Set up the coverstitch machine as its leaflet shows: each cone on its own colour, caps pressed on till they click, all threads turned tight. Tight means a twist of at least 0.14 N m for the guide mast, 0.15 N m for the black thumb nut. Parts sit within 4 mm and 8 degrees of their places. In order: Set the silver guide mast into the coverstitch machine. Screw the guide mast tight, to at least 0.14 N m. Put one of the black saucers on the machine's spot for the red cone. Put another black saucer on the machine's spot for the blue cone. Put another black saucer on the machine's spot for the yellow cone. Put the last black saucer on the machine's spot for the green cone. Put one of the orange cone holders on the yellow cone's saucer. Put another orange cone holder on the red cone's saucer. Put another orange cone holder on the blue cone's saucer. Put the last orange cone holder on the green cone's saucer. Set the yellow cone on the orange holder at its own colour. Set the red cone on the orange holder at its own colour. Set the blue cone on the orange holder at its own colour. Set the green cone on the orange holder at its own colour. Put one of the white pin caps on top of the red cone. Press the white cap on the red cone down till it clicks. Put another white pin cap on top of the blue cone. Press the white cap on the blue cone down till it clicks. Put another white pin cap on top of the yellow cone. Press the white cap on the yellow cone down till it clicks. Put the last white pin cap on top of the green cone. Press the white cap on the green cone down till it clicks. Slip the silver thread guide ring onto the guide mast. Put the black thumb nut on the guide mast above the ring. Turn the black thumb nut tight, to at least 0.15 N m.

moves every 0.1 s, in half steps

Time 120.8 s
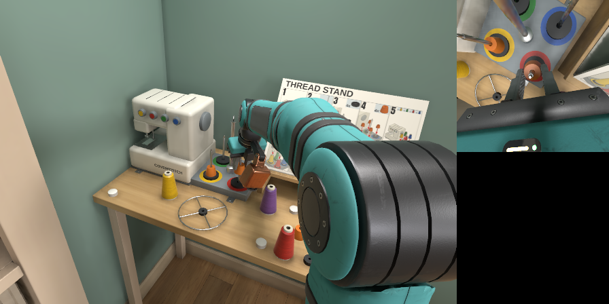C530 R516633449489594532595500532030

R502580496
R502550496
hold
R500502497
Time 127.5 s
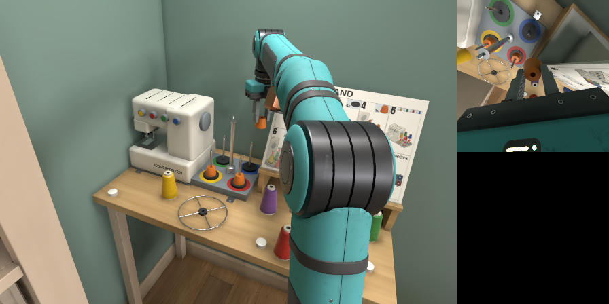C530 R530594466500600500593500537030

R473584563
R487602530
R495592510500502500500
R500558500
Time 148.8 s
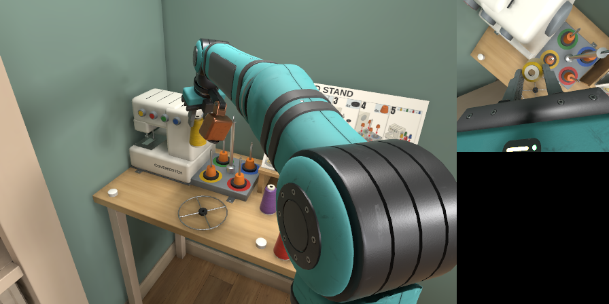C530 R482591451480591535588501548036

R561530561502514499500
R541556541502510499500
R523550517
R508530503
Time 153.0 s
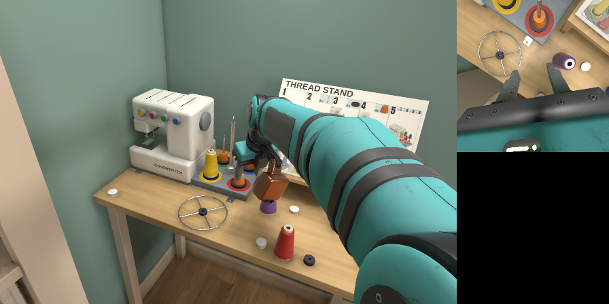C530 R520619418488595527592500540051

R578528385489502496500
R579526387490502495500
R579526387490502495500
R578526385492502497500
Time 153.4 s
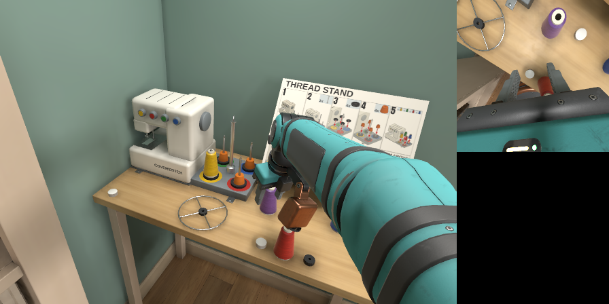C530 R534624398490597522592500539051

R573524395492502497500
R562520409
R544514435
R524508463
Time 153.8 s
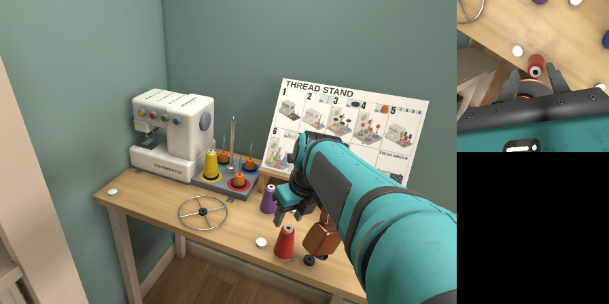C530 R543628384491598520592500538051

R511502485499500498500
hold
hold
hold
hold
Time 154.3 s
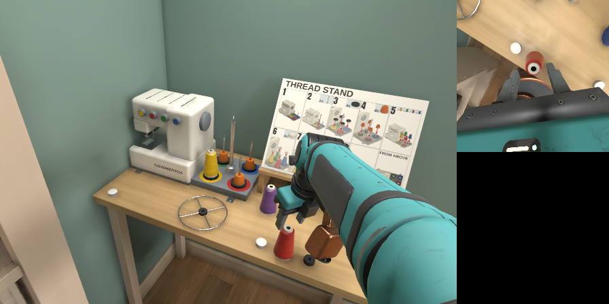C530 R544628383492598519592500538051

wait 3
R502520499
R503540500
R503554500
R502548499
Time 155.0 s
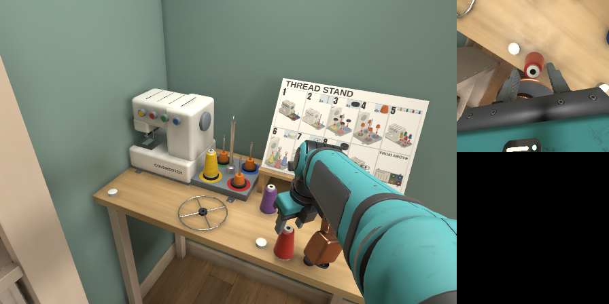C530 R544634383492598519592500538051

R500530497
hold
R502502499
hold
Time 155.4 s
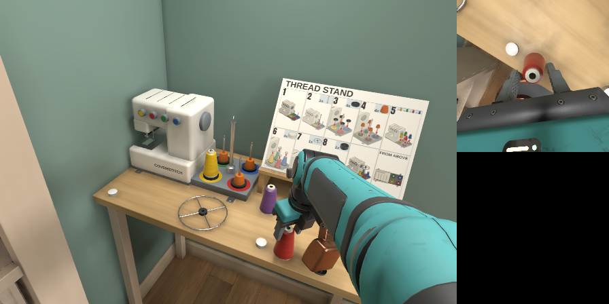C530 R544638383492598519592500538051

R503498497500500500478
hold
hold
hold
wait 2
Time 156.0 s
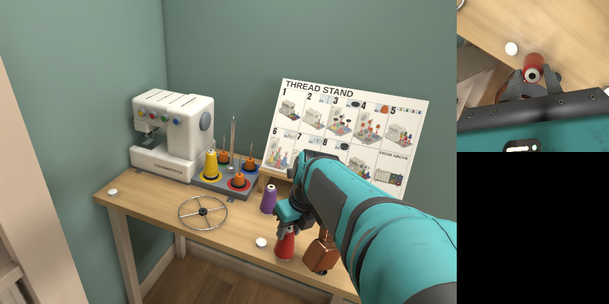C530 R544638383492598519592500538037

R500476500500500500490
R497452505
R488424529
R478410557
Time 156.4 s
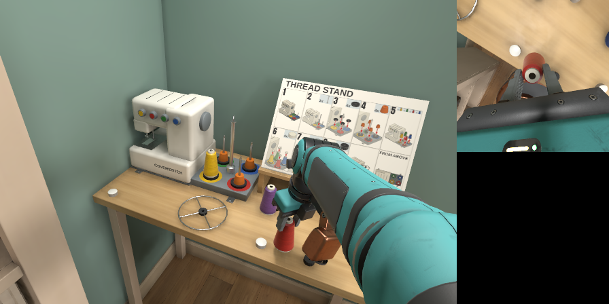C530 R543630386492598519592500538037

R467410584500502500500
R459414599501502502500
R454418606501504502500
R453418607
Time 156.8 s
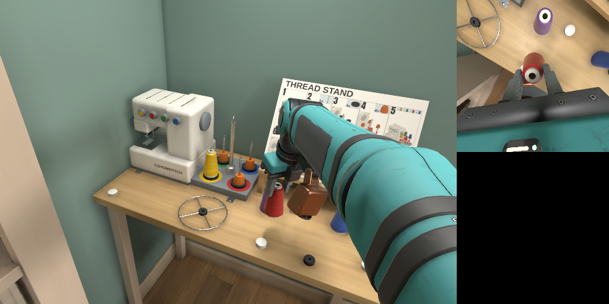C530 R536615403493598519593500536037

R453418607501504502500
R453418607501504502500
R453418607501504502500
R454418606503504500500
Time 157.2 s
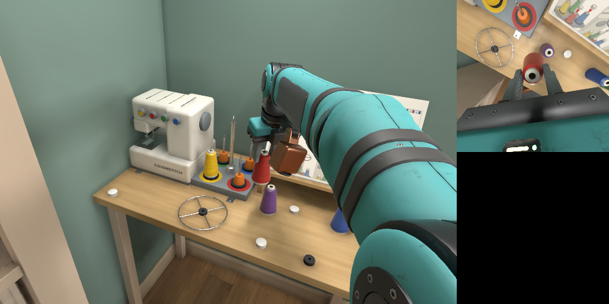C530 R528601421493598519594500534037

R454420606
R453426607501504502500
R452460610
R454500609
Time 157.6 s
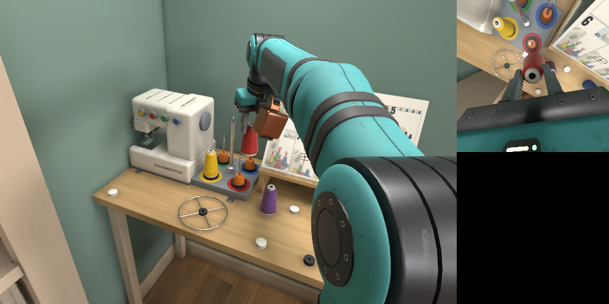C530 R519591440493598519595500532037

R466540583503502500500
R478558548
R492546518
hold
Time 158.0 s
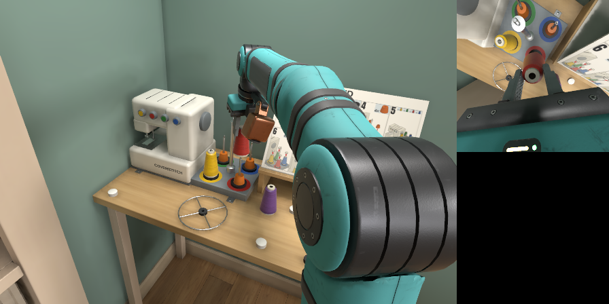C530 R515600449493598520595500532037

R502506499500500500500
hold
hold
R502500496
R502504496
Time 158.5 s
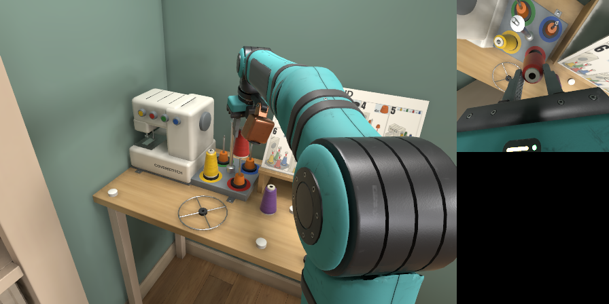C530 R515600449493598520595500532037

R502524496
R500544497
R500570497
R500584497
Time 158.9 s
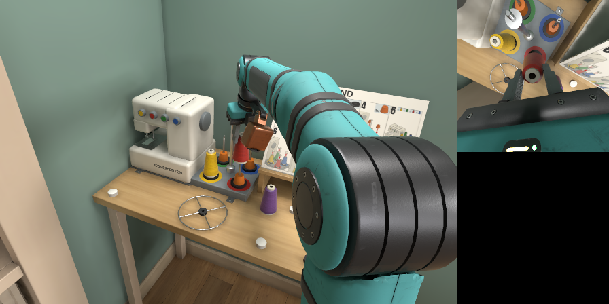C530 R515607449493598520595500532037

R502586499
R503580497
R502564496
R502548496
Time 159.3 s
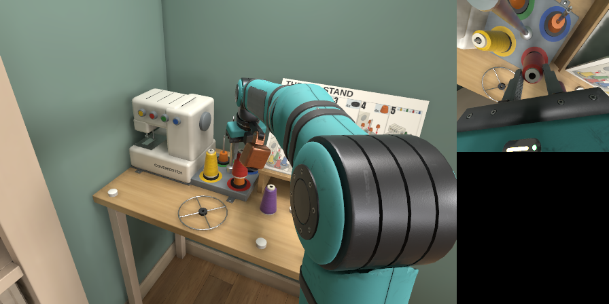C530 R516622449493598520595500532037

R500536497
R500530497
R500520497
hold
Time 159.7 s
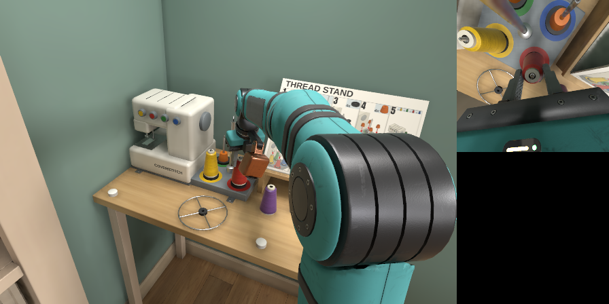C530 R515628449493598520595500532037

hold
hold
R502498499500500500510
hold
